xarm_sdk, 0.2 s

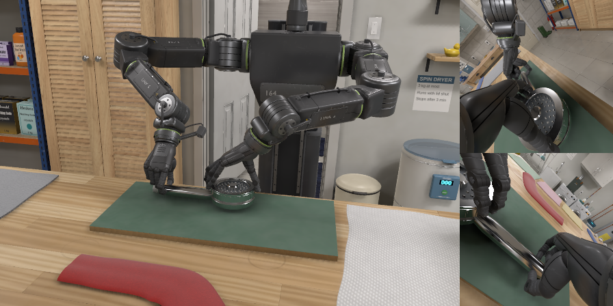R 538 -278 20, 0 0 -100, 100 -5 0, 12, tips 14 22 91, 15 54 92, 6 38 53, -9 36 47, -18 35 43. L 543 -110 53, 0 1 -100, 11 99 1, 81, tips 13 13 102, 17 -99 98, 3 -99 99, -12 -95 100, -23 -87 86. Camera 1423 20 446, -93 -15 -33, -17 99 2
right.set_servo_cartesian([537.7, -277.6, 20.1, 180.0, -0.1, 87.3])
right.set_gripper_position(127)
right.move_thumb(13.9, 21.5, 91.3)
right.move_index(14.9, 54.4, 91.9)
right.move_middle(5.5, 38.0, 52.9)
right.move_ring(-8.9, 36.2, 47.3)
right.move_little(-18.3, 34.7, 42.8)
left.set_servo_cartesian([543.3, -110.0, 52.9, 179.5, 0.0, 173.8])
left.set_gripper_position(850)
left.move_thumb(12.6, 13.3, 101.9)
left.move_index(17.1, -98.9, 98.0)
left.move_middle(2.8, -99.3, 99.0)
left.move_ring(-11.6, -95.1, 100.0)
left.move_little(-23.0, -87.4, 85.9)

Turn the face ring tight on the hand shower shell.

right.set_servo_cartesian([538.0, -277.9, 19.2, 179.9, 0.0, 87.2])
right.set_gripper_position(0)
right.move_thumb(15.3, 37.5, 83.0)
right.move_index(17.8, 36.6, 81.4)
right.move_middle(5.5, 37.6, 53.1)
right.move_ring(-9.1, 36.4, 47.2)
right.move_little(-17.9, 34.4, 43.0)
left.set_servo_cartesian([541.8, -112.3, 53.5, 179.6, -0.1, 203.8])
left.move_thumb(13.3, 22.8, 96.9)
left.move_index(17.0, -106.0, 93.5)
left.move_middle(2.9, -107.7, 93.2)
left.move_ring(-10.5, -101.6, 95.5)
left.move_little(-23.0, -95.3, 80.0)
